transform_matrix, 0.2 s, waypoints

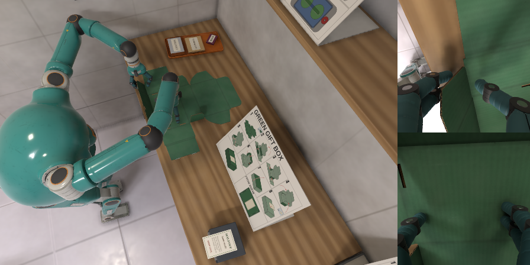R 559 63 868, 1 1 -100, -1 100 1, 112, tips 0 -65 146, 12 63 147, -12 64 147. L 454 260 879, 9 -13 -99, 96 -26 12, 32, tips 0 25 145, 12 -24 147, -12 -24 146. Base. Camera 399 -648 1979, 19 44 -88, 94 -35 3
right matrix: -1.000 -0.006 0.005 0.559 -0.006 1.000 0.006 0.063 -0.005 0.006 -1.000 0.868; gripper: 0.112; thumb: 0.000 -0.065 0.146; index: 0.012 0.063 0.147; middle: -0.012 0.064 0.147
left matrix: 0.271 0.958 0.094 0.454 0.958 -0.259 -0.126 0.260 -0.097 0.124 -0.988 0.879; gripper: 0.032; thumb: 0.000 0.025 0.145; index: 0.012 -0.024 0.147; middle: -0.012 -0.024 0.146
base: 0.000 0.000 0.000

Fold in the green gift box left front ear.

right matrix: -1.000 -0.002 0.001 0.559 -0.002 1.000 -0.016 0.063 -0.001 -0.016 -1.000 0.855; thumb: 0.000 -0.065 0.145; index: 0.012 0.065 0.147; middle: -0.012 0.066 0.146
left matrix: 0.283 0.955 0.090 0.470 0.954 -0.270 -0.130 0.260 -0.099 0.123 -0.987 0.877; index: 0.012 -0.023 0.146; middle: -0.012 -0.023 0.146
